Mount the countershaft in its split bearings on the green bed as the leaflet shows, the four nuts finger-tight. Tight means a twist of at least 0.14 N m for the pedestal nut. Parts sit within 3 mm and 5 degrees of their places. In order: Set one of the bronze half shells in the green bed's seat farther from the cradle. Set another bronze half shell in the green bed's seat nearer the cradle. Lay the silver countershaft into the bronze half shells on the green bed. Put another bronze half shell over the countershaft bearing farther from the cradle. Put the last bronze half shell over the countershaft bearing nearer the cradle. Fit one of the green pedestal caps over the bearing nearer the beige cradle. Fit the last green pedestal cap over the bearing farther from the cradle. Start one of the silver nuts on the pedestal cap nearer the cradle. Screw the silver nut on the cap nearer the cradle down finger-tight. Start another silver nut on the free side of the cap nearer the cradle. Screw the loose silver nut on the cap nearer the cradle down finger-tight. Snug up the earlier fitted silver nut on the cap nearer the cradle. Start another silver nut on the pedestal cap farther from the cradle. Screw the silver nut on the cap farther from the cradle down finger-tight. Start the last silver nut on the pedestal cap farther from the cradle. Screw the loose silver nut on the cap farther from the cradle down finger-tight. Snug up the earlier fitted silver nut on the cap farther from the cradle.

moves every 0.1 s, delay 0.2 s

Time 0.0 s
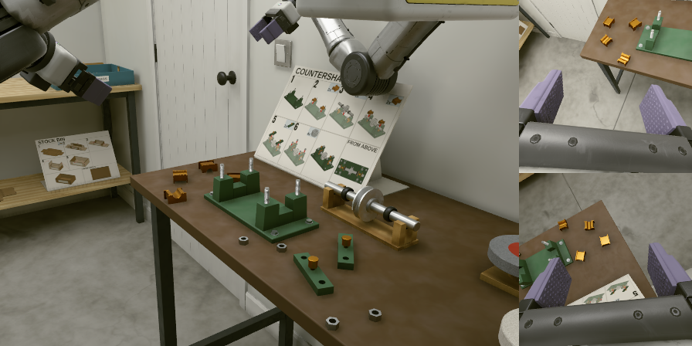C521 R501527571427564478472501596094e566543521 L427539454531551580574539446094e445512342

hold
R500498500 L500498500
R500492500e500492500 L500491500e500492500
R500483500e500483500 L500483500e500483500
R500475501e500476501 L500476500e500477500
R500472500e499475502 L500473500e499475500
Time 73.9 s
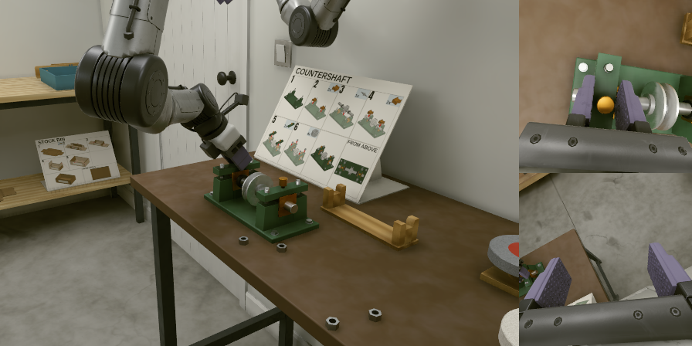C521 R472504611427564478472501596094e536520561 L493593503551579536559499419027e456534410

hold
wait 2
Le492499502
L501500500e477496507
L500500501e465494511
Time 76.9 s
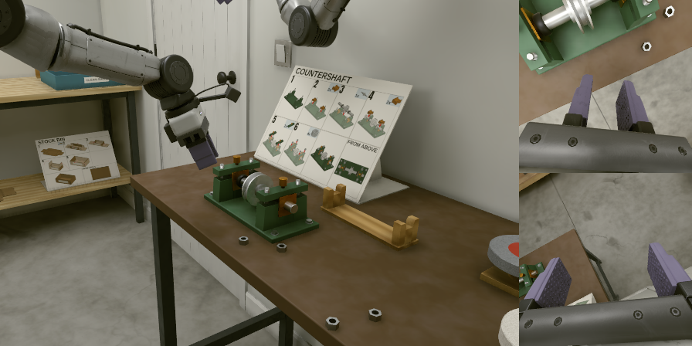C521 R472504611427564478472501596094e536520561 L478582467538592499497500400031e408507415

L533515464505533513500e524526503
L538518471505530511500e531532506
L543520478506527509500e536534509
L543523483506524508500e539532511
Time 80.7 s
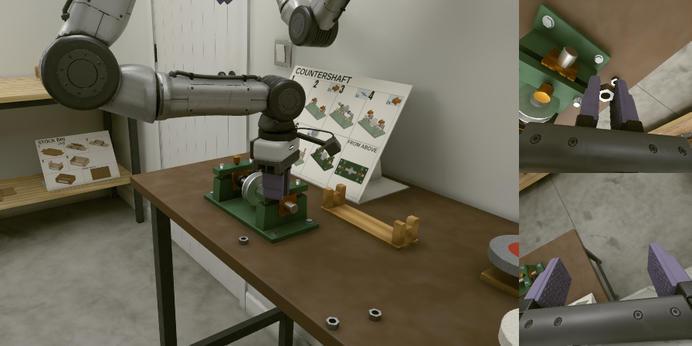C521 R472504611427564478472501596094e536520561 L511589451501600500464500407016e439530415

L494493517500465500500e512501489
L495502515500468500500e517501485
L496512512501475500500e521501483
L498517508501483500500e521500484
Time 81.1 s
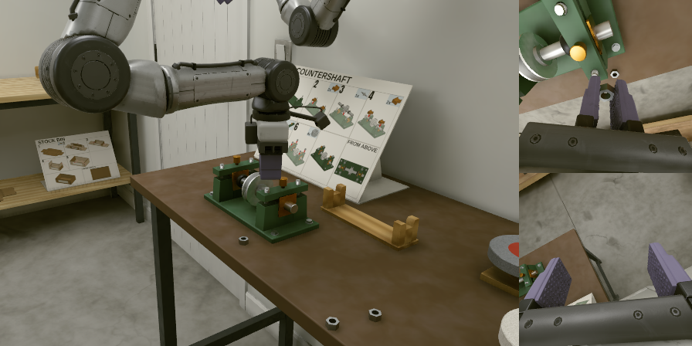C521 R472504612427564478472501596094e536520561 L508584458500600500514499401016e443530409

L498513504500492500500e513500491
hold
hold
hold
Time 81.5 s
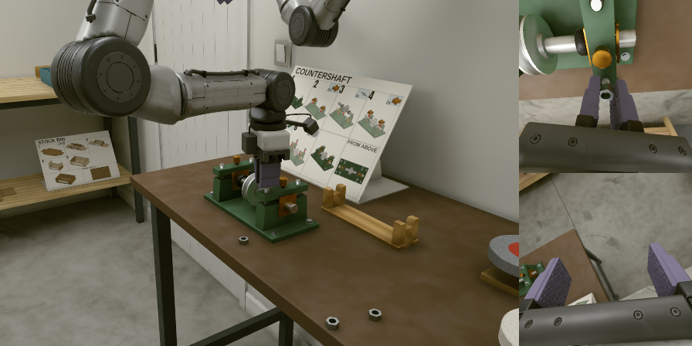C521 R472504611427564478472501596094e536520561 L507589461500600500535500406016e451530404

L501502500
L501504500e507500495
L501505500e510499492
L501505499500504500500e507499495
L500503500501523501500e492501508
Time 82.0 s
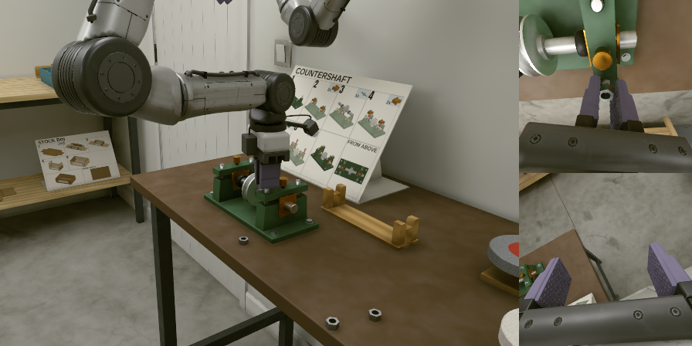C521 R472504612427564478472501596094e536520561 L507590461500600500534500406016e452530403

L500502500500544500500
L500500500500556500500e472504530
L500500500500559500500
L500500500500559500500e474502535
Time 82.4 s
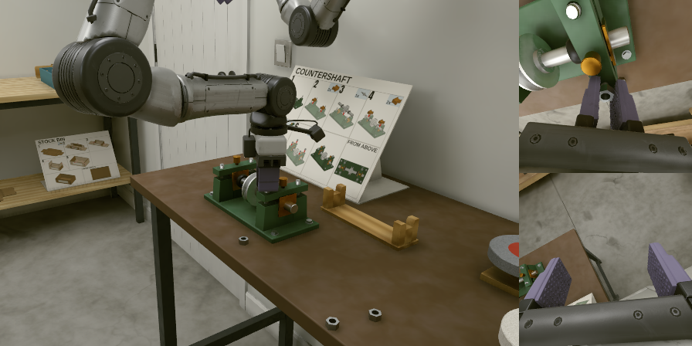C521 R472504611427564478472501596094e536520561 L508591461500600500504500400016e450530405

L500500500500558500500
L500500500500558500500e478500538
L500500500500559500500
L500500500499559500500e483498542
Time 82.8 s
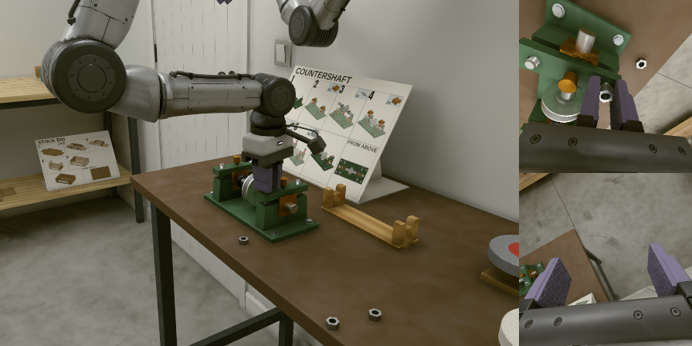C521 R472504612427564478472501596094e536520561 L508592461500600501428500430016e439531419

L501500500500558500500
L501500500500558500500e488496546
L501500500500558500500
L501500500500558500500e493494550
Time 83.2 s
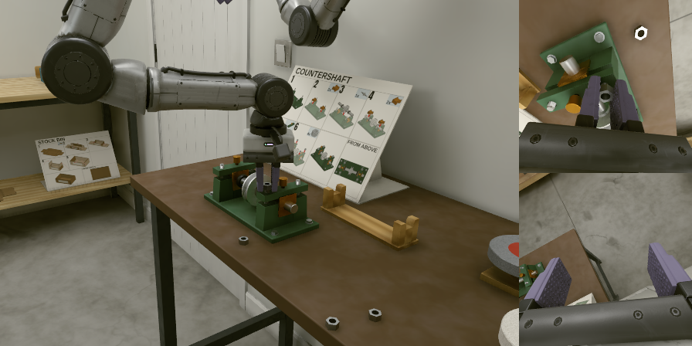C521 R472504612427564478472501596094e536519561 L508592461500600500400500507016e431530435

L500500500500558500500e497494541
L500500500500559500500e499496522
L500500500500559500500e501499505
L500500500500558501500e501500500
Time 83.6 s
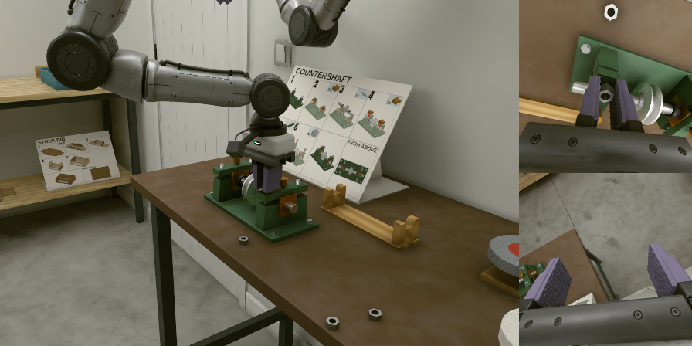C521 R472504612427564478472501596094e536520561 L507592461500600500438500578016e428528454

L500500500500558501500e501501498
L500500500500558500500e500501500
L500500500500558500500e500501500
L500500500500559500500e500500503
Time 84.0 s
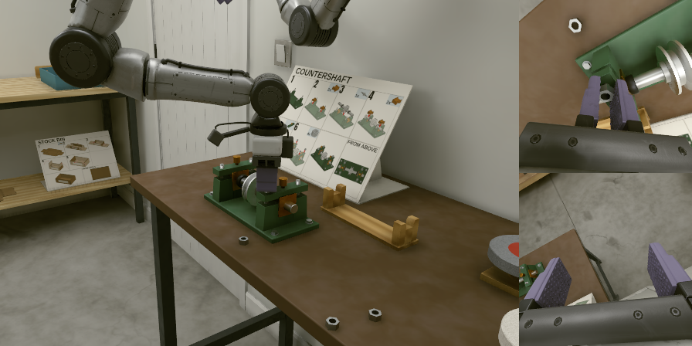C521 R472504612427564478472501596094e536519561 L507592461500600500517500599016e428528456

L500500500500559500500e500499502
L500500500500559500500e500499503
L500500500500559500500e500500499
L500500500500559500500e500500500
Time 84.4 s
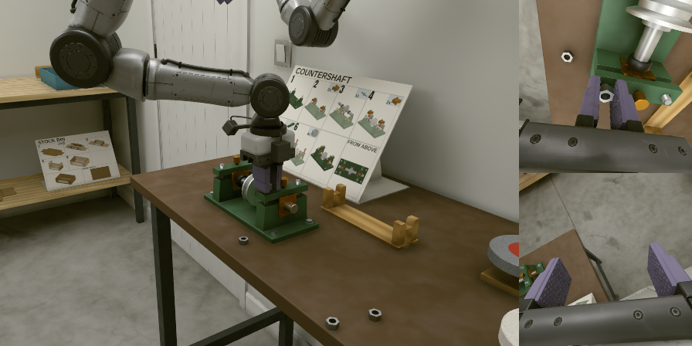C521 R472504612427564478472501596094e536520561 L507592461500600500584500554016e428528457

L500500500500559500500e500500500
L500500500500559500500e500500500
L500500500500558500500e501499505
L500500500500558500500e502495525
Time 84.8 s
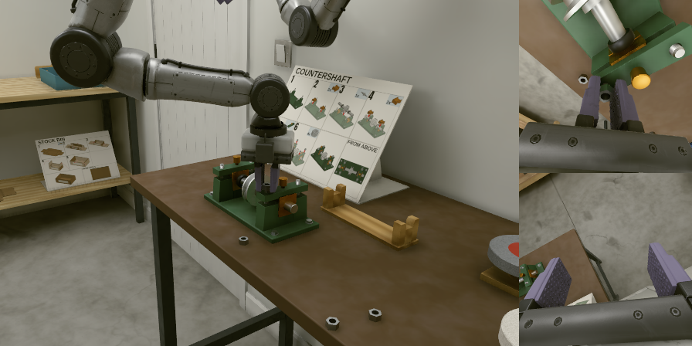C521 R472504612427564478472501596094e536520561 L508592461500600500596500473016e428527457

L500500500500555500500
L500500500500536500500
L500500500500514500500
hold
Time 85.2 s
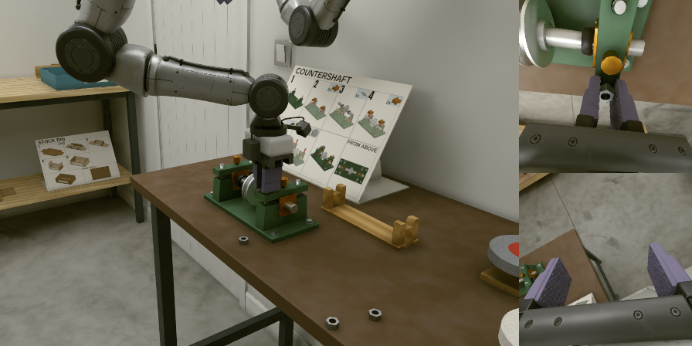C521 R472504612427564478472501596094e536520561 L508592461500600500546500411016e428526466

hold
L500500500500500500510
L500500500500500500508
hold
hold
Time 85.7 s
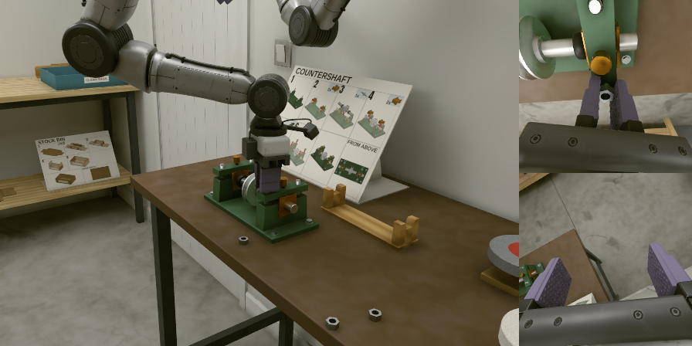C521 R472504611427564478472501596094e536520561 L508592461500600500535500406016e429525469

L500500500500496500500
L500500500500477500500
L500500500500456500500e496510456
L500500499500444500500
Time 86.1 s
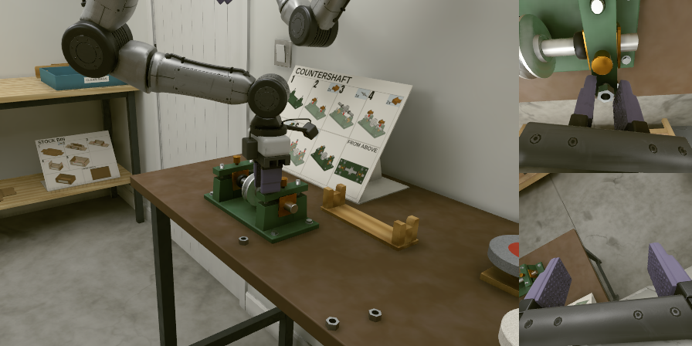C521 R472504612427564478472501596094e536520561 L508592461500600500539500408024e429525469

L500500499500441500500
L500500500500441500500
L499500500500442501500
L500500500500442501500
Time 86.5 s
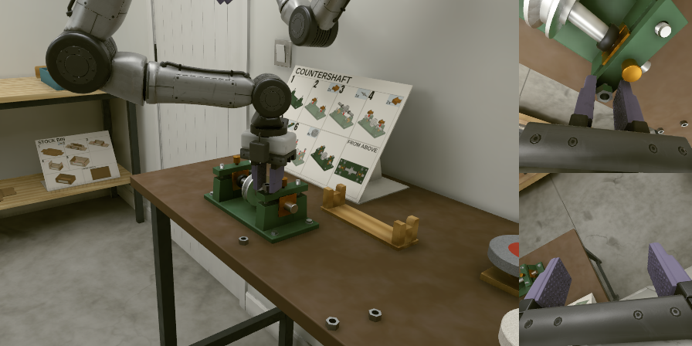C521 R472504612427564478472501596094e536520561 L508592461500600500593500463024e428529450

L500500500501442500500
L500500499501442500500
L500500500500441500500
L501500500500441500500
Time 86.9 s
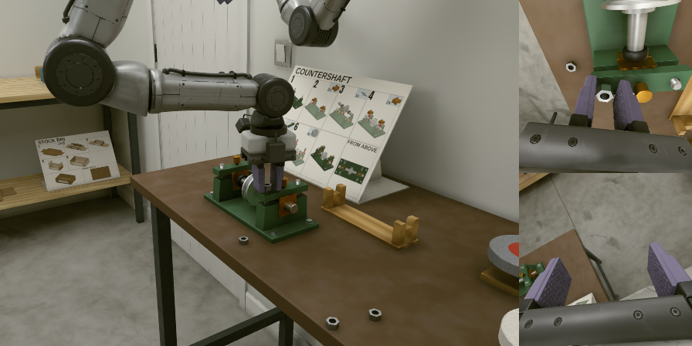C521 R472504612427564478472501596094e536520561 L507592461500600500590500544024e433531431

L500500500500442501500
L500500499500442501500
L500500500501442500500
L500500500501442500500
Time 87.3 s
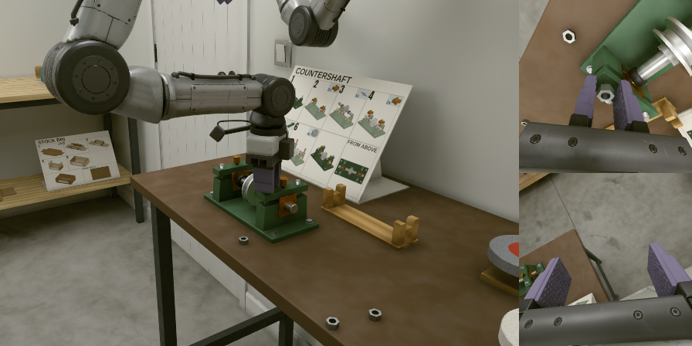C521 R472504611427564478472501596094e536520561 L507592461500600499527501596024e442531415

L500500500500442500500
L501500501500442500500
L500500501500442500500
L500500500500441501500
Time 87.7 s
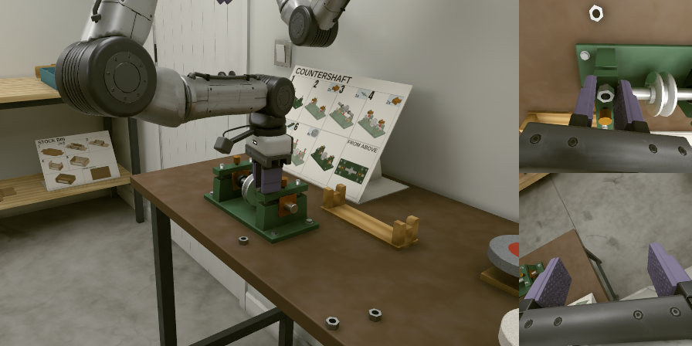C521 R472504611427564478472501596094e536520561 L507592461501600500447501585024e453530402

L500500500500441501500
L501500500500442500500
L500500500501442500500
L500499500500442501500e547486485
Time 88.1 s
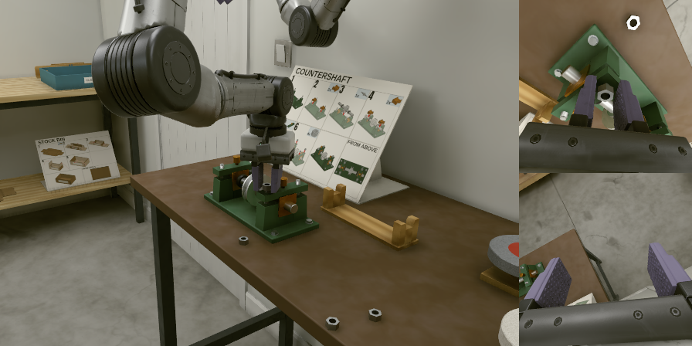C521 R472504611427564478472501596094e536520561 L507592461500600500401500516024e469527392

L500499500500442501500
L500500501500442500500
L501500499500442500500
L501500500500442501500
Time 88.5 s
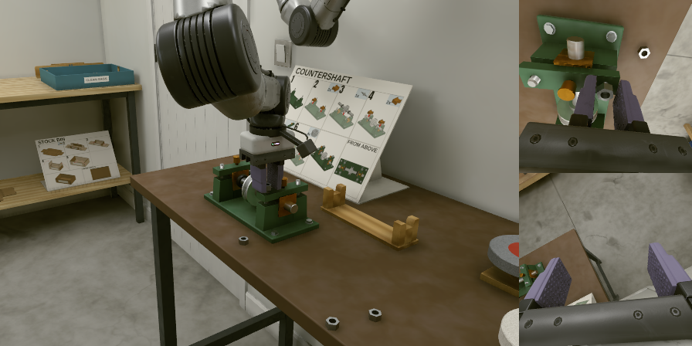C521 R472504612427564478472501596094e536519561 L507592461500600500422500438024e489521385

L500500500500442501500e557479508
L500500500500442500500
L499499500500446500500
L501499500500465501500
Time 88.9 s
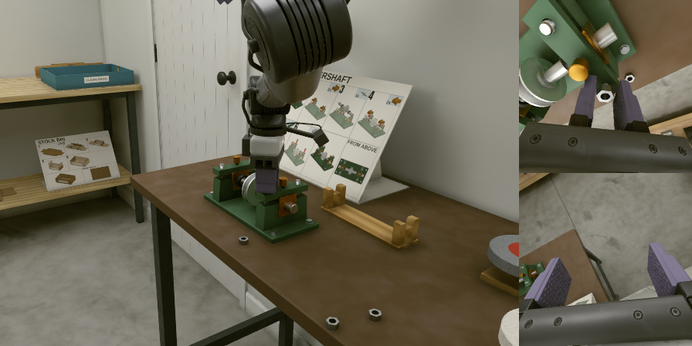C521 R472504612427564478472501596094e536519561 L507592461500600500494500400024e513513387

L500500500500486501500
hold
L500500501500501500476
hold
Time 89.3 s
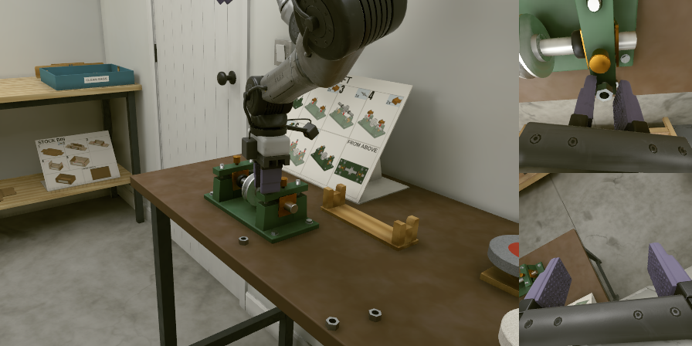C521 R472504611427564478472501596094e536519561 L507592461500600500535500406024e529506392

hold
hold
L500500500500500500500
hold
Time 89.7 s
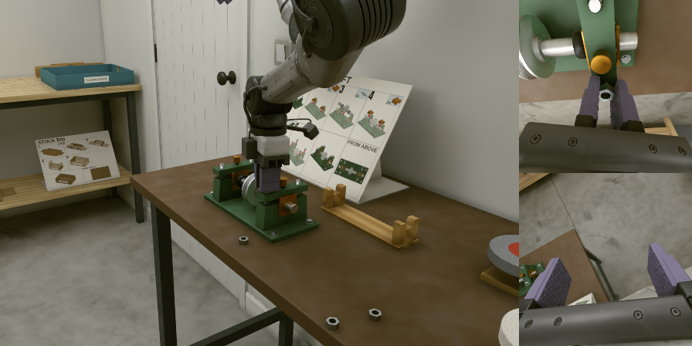C521 R472504612427564478472501596094e536519561 L507592461500600500534500406016e528507392

L500500500500504500500
L500500500500523500500e475511487
L500500500500544500500
L500500500500556500500
L500500500500559500500e439522487
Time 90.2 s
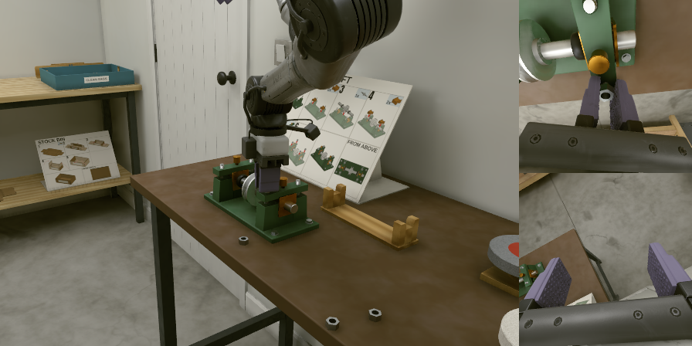C521 R472504612427564478472501596094e536520561 L507592461500600500523500403016e525508391

L500500500500559500500
L500500500500558500500
L500500500500558499500
L500500500500558500500e443517510
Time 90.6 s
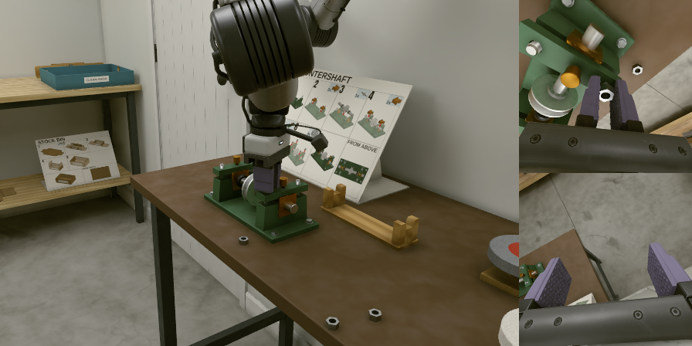C521 R472504612427564478472501596094e536520561 L507592461500600500444500417016e501517385

L500500500500559500500
L500500499500559500500
L500500499500558500500
L500500499500558500500
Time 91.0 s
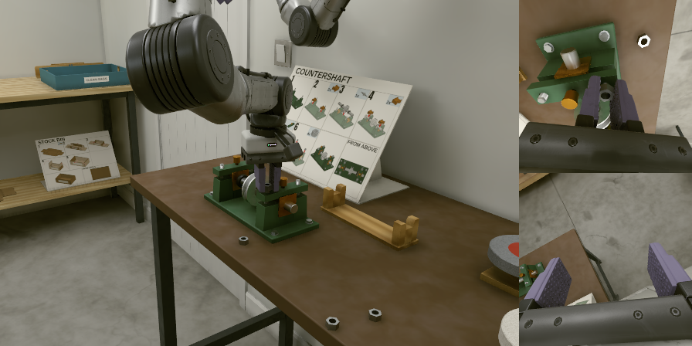C521 R472504612427564478472501596094e536520561 L508592461500600500401500486016e478524388

L500500499500558500500
L500500500500558500500
L499500500500559500500
L499500500500559500500
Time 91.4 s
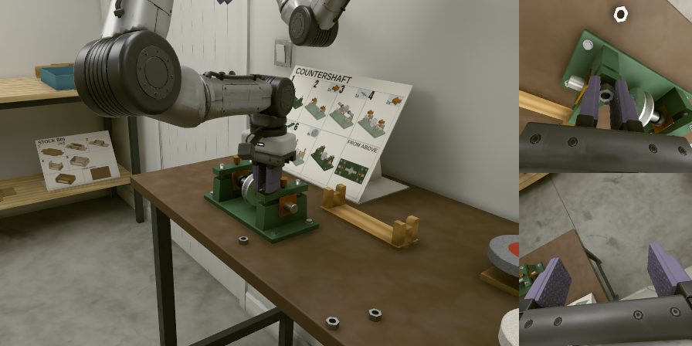C521 R472504612427564478472501596094e536520561 L508592461500600500423500564016e460528396

L499500500500558500500
L499500500500558500500
L499500500500558500500
L499500500500559500500
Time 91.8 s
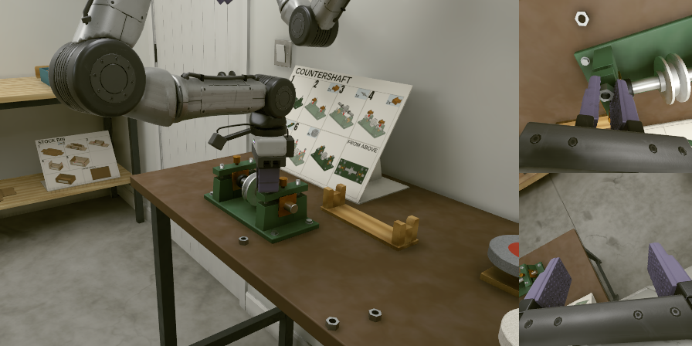C521 R472504612427564478472501596094e536520561 L508592461500600500496500600016e447531408

L499500500500559500500
L499500500500558500500e480500542
L500500500500558500500
L500500500500559500500
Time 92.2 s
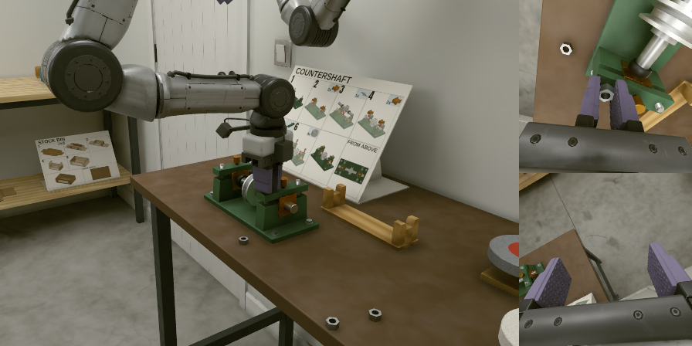C521 R472504612427564478472501596094e536520561 L508592461500600500572500570016e437531422

L500500500500559500500
L500500500500558500500
L500500500500558500500
L500500500500559500500
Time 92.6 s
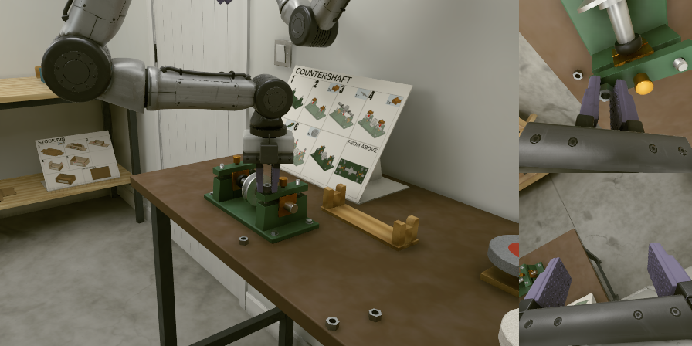C521 R472504612427564478472501596094e536520561 L507592461500600500600500493016e430530440

L500500500500559500500
L500500500500555500510
L500500500500535500508
L500500500500514500500
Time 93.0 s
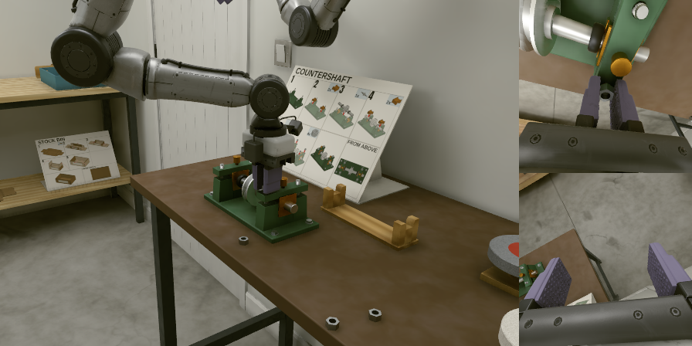C521 R472504612427564478472501596094e536520561 L507592461500600500562500421016e428527461

hold
hold
hold
hold
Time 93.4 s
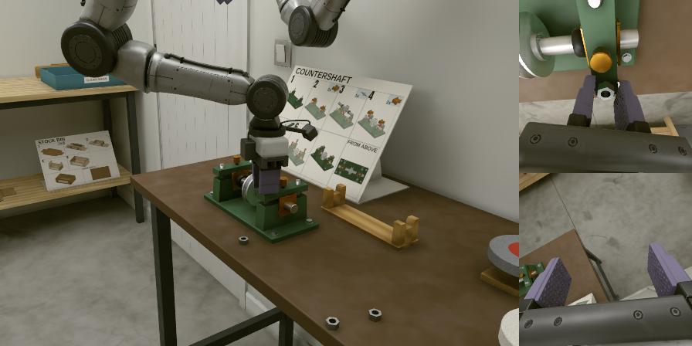C521 R472504611427564478472501596094e536520561 L507592461500600500534500406024e429525469

hold
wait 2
L501500500500477500500
L501500500500453500500
L499500499500442500500e497511443
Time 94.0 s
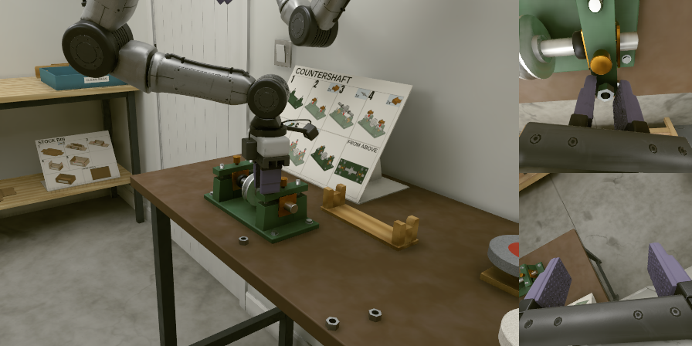C521 R472504611427564478472501596094e536520561 L507592461500600500535500406024e429525470

L499500500500441500500
L500500500500441500500
L500500500501442500500
L499500500501442501500
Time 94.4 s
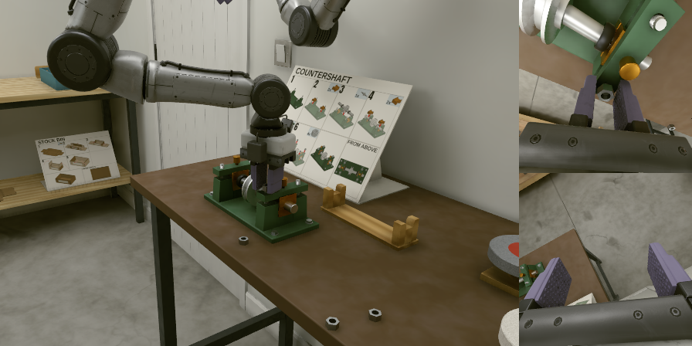C521 R472504611427564478472501596094e536520561 L508592461500600499589500453024e428529450

L500500500500442501500
L500500500500442500500
L500500500501441500500
L500500499501442500500
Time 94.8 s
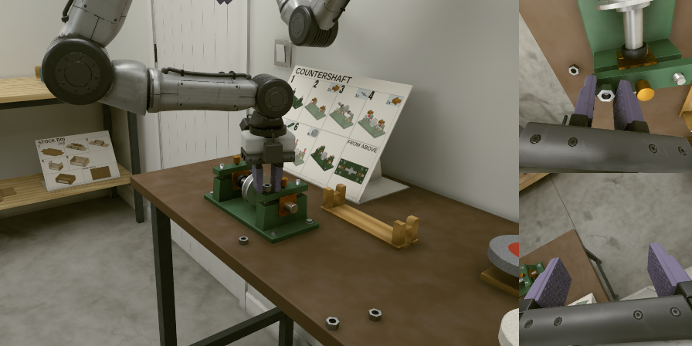C521 R472504611427564478472501596094e536520561 L507592461500600500594500534024e433531431

L501500500500442500500
L500500500500442500500
L500500500500442500500
L500500500500442500500
